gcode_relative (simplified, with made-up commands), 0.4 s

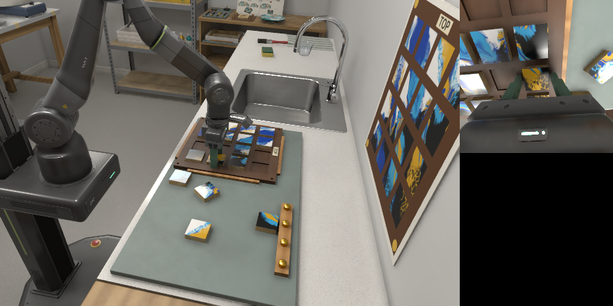R 521 88 44, -1 0 -100, -3 -100 0, 61. Base. Camera 676 -714 642, -11 81 -58, 98 17 5

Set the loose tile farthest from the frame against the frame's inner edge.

G91 G1 X0.6 Y-20.2 Z26.8 A0.0 B0.0 C0.0 S56.7
